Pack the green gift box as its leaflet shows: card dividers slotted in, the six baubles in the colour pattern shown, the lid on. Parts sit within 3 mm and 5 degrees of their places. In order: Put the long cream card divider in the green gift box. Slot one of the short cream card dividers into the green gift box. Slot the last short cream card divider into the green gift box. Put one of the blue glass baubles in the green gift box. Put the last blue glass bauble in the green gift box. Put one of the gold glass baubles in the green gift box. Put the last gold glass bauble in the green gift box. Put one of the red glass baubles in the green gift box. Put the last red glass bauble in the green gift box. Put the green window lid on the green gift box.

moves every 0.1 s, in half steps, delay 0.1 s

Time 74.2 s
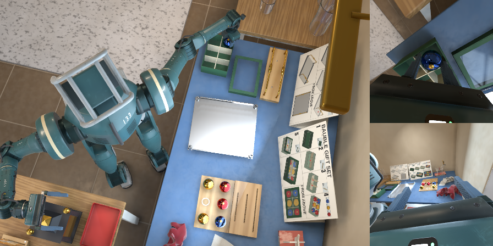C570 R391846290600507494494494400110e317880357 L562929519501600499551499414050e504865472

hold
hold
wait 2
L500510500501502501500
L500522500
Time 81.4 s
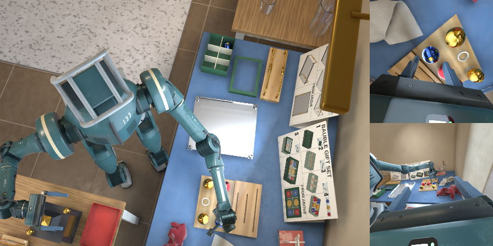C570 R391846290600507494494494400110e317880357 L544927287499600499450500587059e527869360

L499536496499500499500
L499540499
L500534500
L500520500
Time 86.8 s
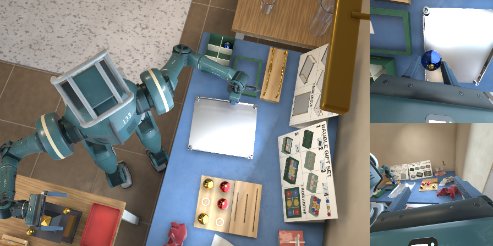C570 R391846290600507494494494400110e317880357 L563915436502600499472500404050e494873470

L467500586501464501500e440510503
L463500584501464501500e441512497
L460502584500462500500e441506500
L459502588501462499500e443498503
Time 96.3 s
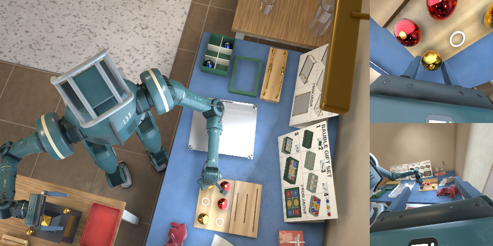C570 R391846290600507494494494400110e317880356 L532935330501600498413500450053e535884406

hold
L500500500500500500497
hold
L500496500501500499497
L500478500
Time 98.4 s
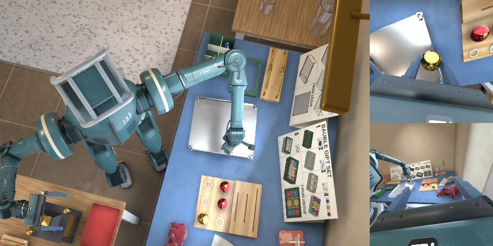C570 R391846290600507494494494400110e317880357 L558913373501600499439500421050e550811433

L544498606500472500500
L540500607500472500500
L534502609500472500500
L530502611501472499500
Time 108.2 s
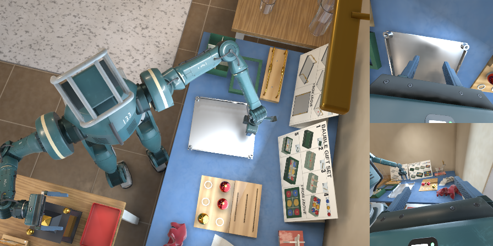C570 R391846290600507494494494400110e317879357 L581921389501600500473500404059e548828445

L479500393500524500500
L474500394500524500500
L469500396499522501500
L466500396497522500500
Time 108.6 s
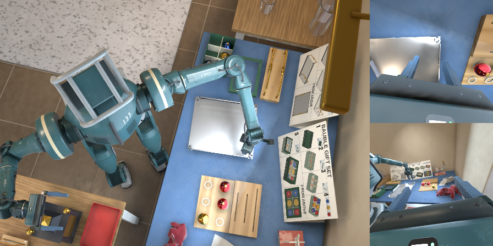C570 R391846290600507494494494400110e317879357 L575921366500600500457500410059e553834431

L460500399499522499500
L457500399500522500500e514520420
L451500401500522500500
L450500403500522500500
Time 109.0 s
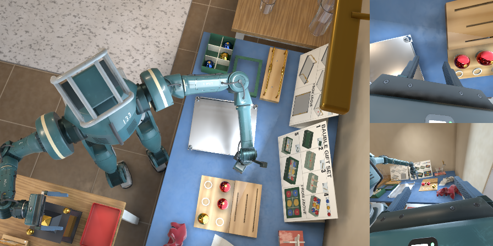C570 R391846290600507494494494400110e317880357 L566920344501600500442500418059e556839414

L445500407500522500500
L444500408497522500500
L440500409497520500500
L437500412500520500500
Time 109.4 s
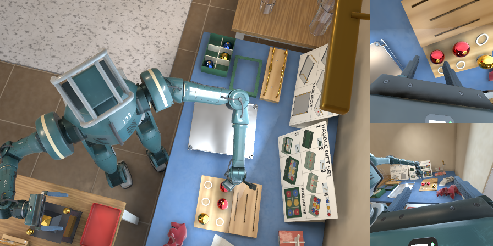C570 R391846290600507494494494400110e317880357 L553920324501600499430500429059e555843396

L434500414500520500500e479508411
L432500416499520499500
L431498417497520500500
L429500418499518501500
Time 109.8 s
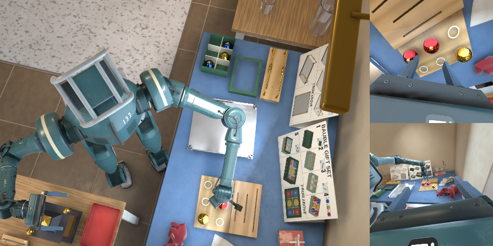C570 R391846290600507494494494400110e317880357 L538920306501600499420500440059e550845378

L430506420500518500500
L434512427499518499500
L457526452499512499500
L480538478
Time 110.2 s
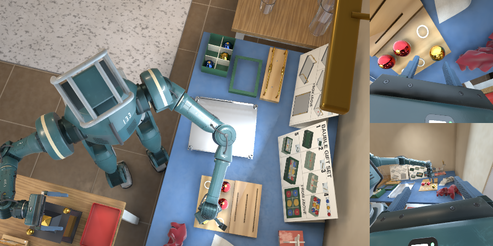C570 R391846290600507494494494400110e317880357 L525923291501600499413500450059e540849363

L495528494499502501500
L499510499
L500500500
hold
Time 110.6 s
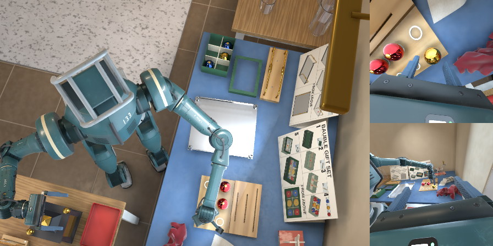C570 R391846290600507494494494400110e317880357 L525927290500600498413499451059e539851362

hold
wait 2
Le499508501
Le497526508
Le492542512
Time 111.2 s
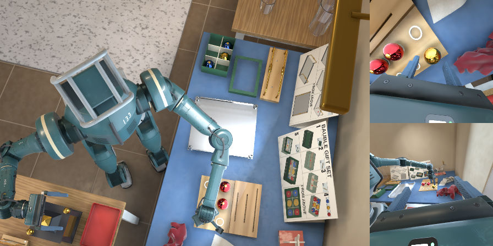C570 R391846290600507494494494400110e317880357 L525927290500600498413499451059e538853362

L500500500e489546512
L499500499e485546511
Le481546509
Le480544507
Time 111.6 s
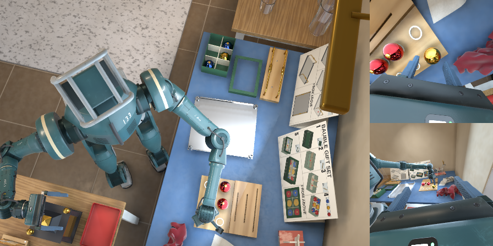C570 R391846290600507494494494400110e317880357 L525927290500600498413499451059e535863365

Le477542507
Le474542504
Le472540501
Le467540503
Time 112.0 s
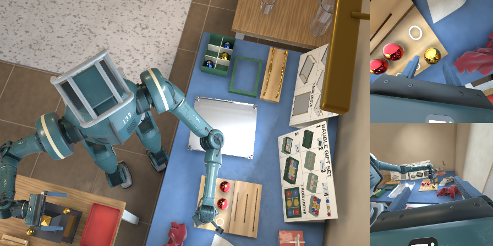C570 R391846290600507494494494400110e317880357 L525927290500600498413499451059e530872366

L499500499e465538500
Le463536498
Le460534498
Le470524497
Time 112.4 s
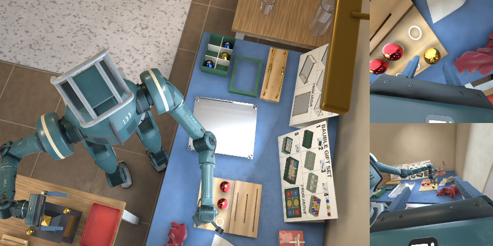C570 R391846290600507494494494400110e317880357 L525927290500600498413499451059e522880366

L499500501
hold
hold
L500518500501500499500
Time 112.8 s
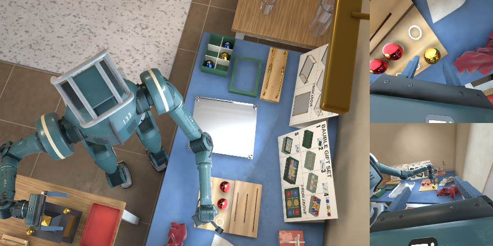C570 R391846290600507494494494400110e317880356 L525927290500600498413499451059e520881366

L497536500e504494499
L497540500e511490501
L500532500e511492501
L500520500e506496500
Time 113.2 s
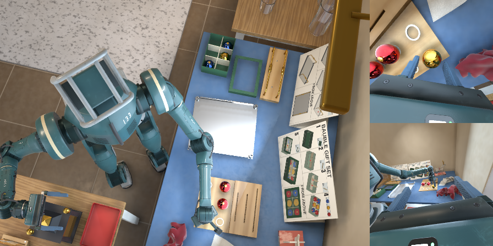C570 R391846290600507494494494400110e317880357 L524934290501600499413500451059e522880366

hold
hold
L500500500500500500497
hold
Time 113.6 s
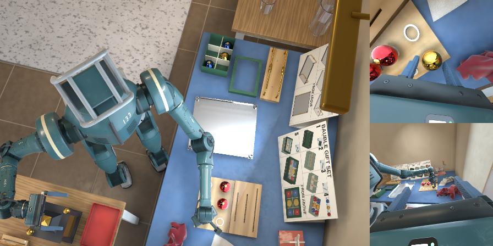C570 R391846290600507494494494400110e317879357 L524935290501600499413500451056e522880366

L500500500500500500497
hold
L500500500500500500497
hold
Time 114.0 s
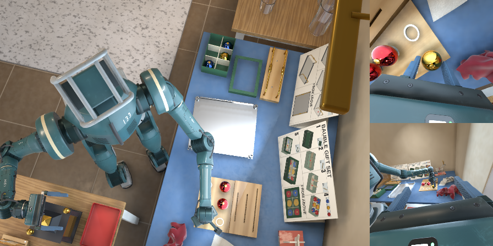C570 R391846290600507494494494400110e317879357 L524935290501600499413500451051e522880366

L501500501500500500497
hold
L501496501501500499497
L500480500
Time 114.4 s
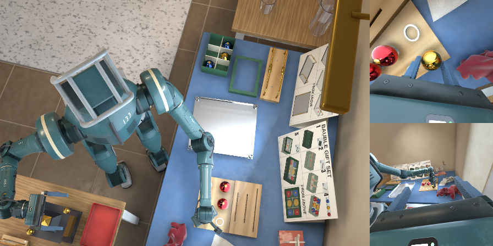C570 R391846290600507494494494400110e317880357 L524935290501600499413501451051e522880366

L499454499
L501424501499498501500e526478498
L507408507e537468502
L524418532501492501500e539480522
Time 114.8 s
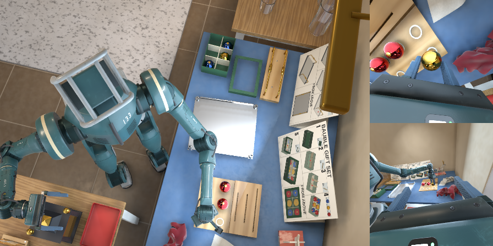C570 R391846290600507494494494400110e317880357 L525920291501600498413500450051e527875366

L541440560501486501500e539498549
L552472582501482501500e540508571
L560492591500480500500e541508584
L560502594500480500500e536506591
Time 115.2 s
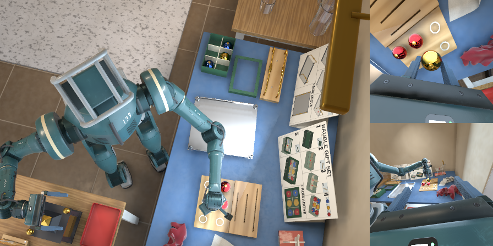C570 R391846290600507494494494400110e317880357 L535912307501600499420500440051e536876381

L559502595503480500500e532502592
L556502598503478500500
L553502598500478500500
L550502600500478500500
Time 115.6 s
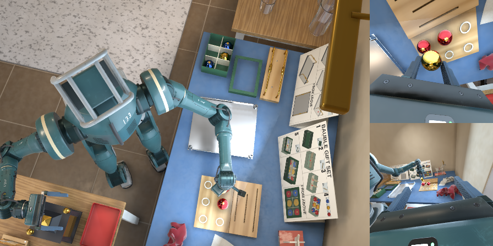C570 R391846290600507494494494400110e317880357 L547913328501600499431500428051e542875402

L547502600501478501500
L544504603501478501500
L541504603500478500500e506456602
L535502598500480500500e502450595
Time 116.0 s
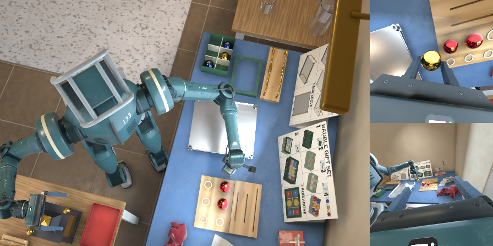C570 R391846290600507494494494400110e317880357 L557913350501600499444500417051e545867425

L529500592500482500500e500442586
L525500588503482500500e487460579
L523502585503482500500e468496569
L521504589501480501500e453518567
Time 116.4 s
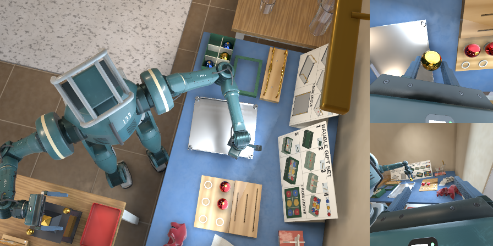C570 R391846290600507494494494400110e317880357 L563913369501600499455499411051e542860442

L519504599500478500500e441526569
L517502609501478499500e433528566
L514502614503478500500
L510504615503476500500
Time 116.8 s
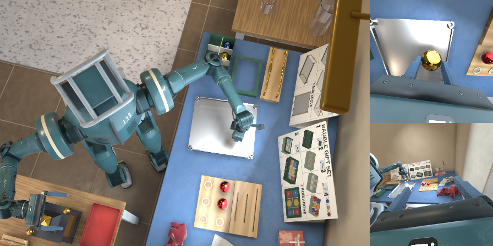C570 R391846290600507494494494400110e317880357 L567913391501600498470499405051e528865457

L505506616503476500500
L501504615503476500500
L498504615503476500500e422520536
L493504614501476501500e423518529
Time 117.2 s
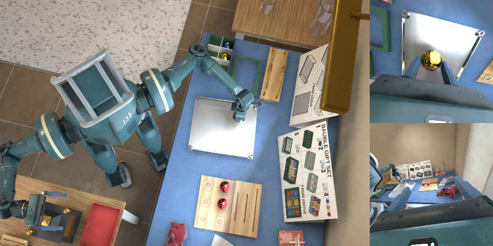C570 R391846290600507494494494400110e317880357 L568914415502600499488499401051e512868466

L489504613501478501500
L486504613503478500500
L482504611501478499500
L477504609500478500500
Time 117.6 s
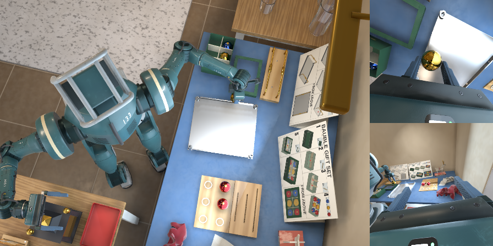C570 R391846290600507494494494400110e317880357 L565915440502600500504500400051e497868473

L476502608500478500500e441500513
L473502608500478500500e445516499
L469502606501478501500e449514497
L468502605503478500500
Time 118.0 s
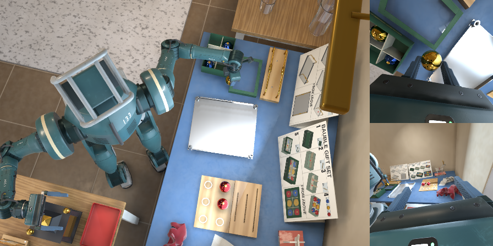C570 R391846290600507494494494400110e317880357 L559915463502600499521499402051e485870474

L463502606501478499500
L462500604500480500500e462502499
L458500603500480500500e472512493
L457502598501480501500e475500499
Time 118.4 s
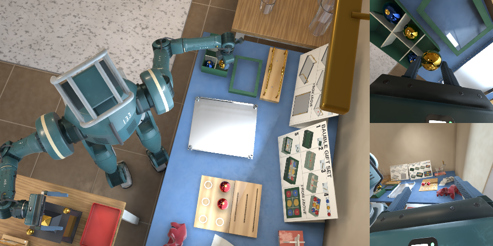C570 R391846290600507494494494400110e317880357 L552915483502600499534499406051e478869475

L455502600503480500500e476486506
L460504596501482499500e487496501
L468514569500486500500e498514491
L482520540501492501500e503514492
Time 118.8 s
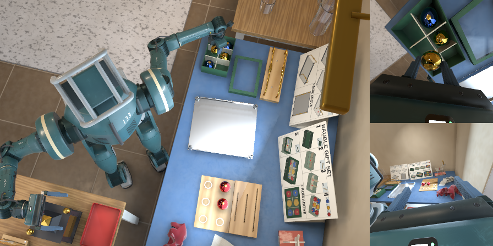C570 R391846290600507494494494400110e317880357 L543917505502600500548499412051e473869474

L493514517
hold
hold
hold
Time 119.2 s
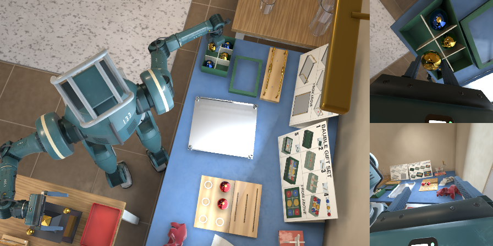C570 R391846290600507494494494400110e317880357 L542919507501600501549500413051e474870474

hold
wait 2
L499522501
L497544503499500501500
L499550501
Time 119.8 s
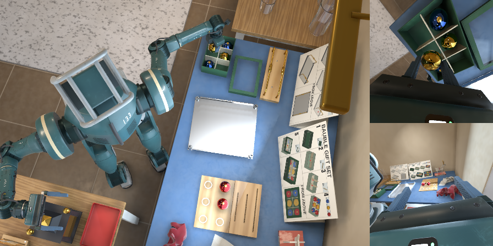C570 R391846290600507494494494400110e317880357 L541923507501600500549500413051e474871473

L501540501
L500524500
hold
hold
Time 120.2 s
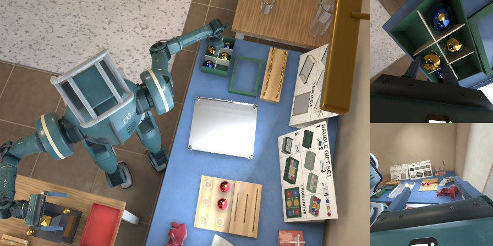C570 R391846290600507494494494400110e317880357 L542929507501600500549500413051e475873472

hold
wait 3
L499510501497500500500
L499520501497498500500
L500524500
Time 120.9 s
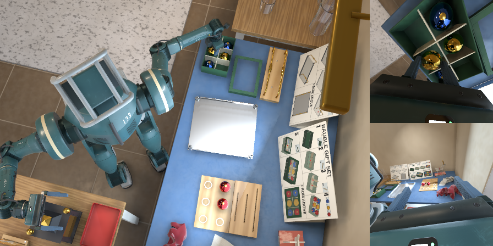C570 R391846290600507494494494400110e317880357 L541931508501600499550498413051e475873472

L500524500
L500524500
L500522500
hold
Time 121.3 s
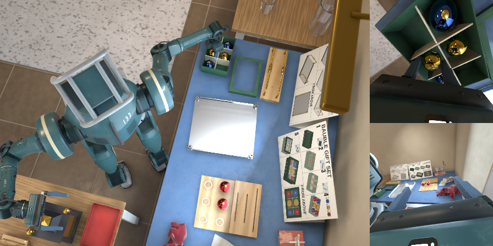C570 R391846290600507494494494400110e317880357 L541936508501600499550498413051e476875471

L500504500500500500503
L500500500
L500498500e502506496
L500484500
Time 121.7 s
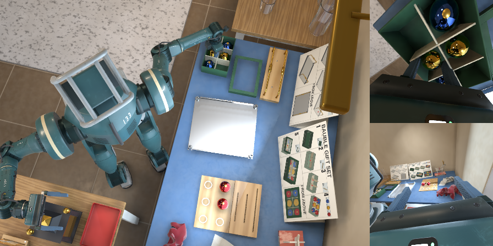C570 R391846290600507494494494400110e317880357 L541937508501600499550499413054e476875470

L500470500
L500462500
L500458497
L508444485500504500500
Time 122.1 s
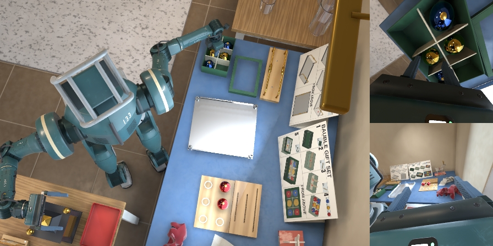C570 R391846290600507494494494400110e317880357 L541929507501600499550499413054e475873472

L519438464500510500500
L533458435500518500500e507504499
L544486412499522501506e518518490
L549502399499526501500e523520487
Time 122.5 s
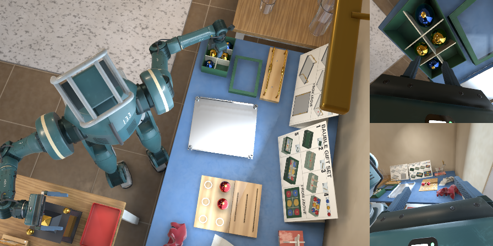C570 R391846290600507494494494400110e317880357 L548920494501600499539499408055e476873472

L548502398500526500500e526518487
L542500397500526500500e529516487
L539502397499528499500e532516487
L538502396497528500500e535514488
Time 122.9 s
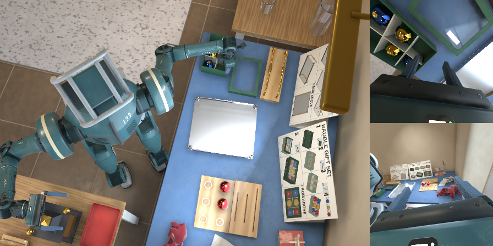C570 R391846290600507494494494400110e317880357 L557920472501600499520499402060e482876469

L534502394499526501500e539514486
L531500391500526500500e542514484
L528500391499528499500e543512482
L524500392499528499500e546506485
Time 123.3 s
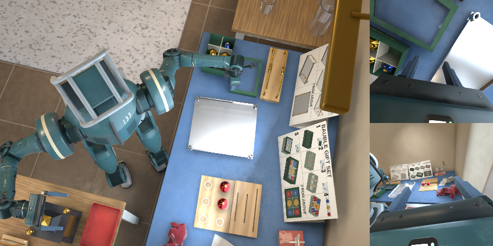C570 R391846290600507494494494400110e317880357 L564920449501600499500499400060e491879466

L521500392500528500500e553490496
L516500392499528501500e557488494
L511500390499528501500e557492486
L510500389499528499500e563482486
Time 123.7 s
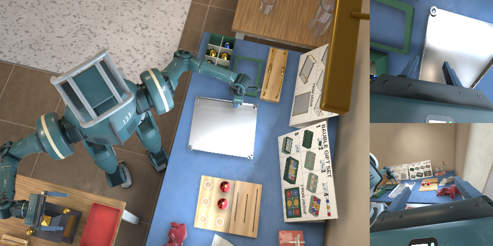C570 R391846290600507494494494400110e317880357 L567920425500600499478499402060e503878464

L506500390499528499500e567480482
L500502390499526501500
L499500388499526501500
L494500389499528499500
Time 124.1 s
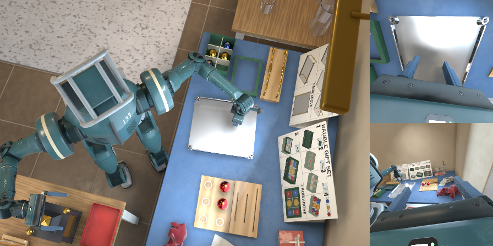C570 R391846290600507494494494400110e317880357 L568920404500600499461499408060e515875460

L490500390499528499500
L487500390497528500500
L486500389499528501500
L480502389499526501500e549504426
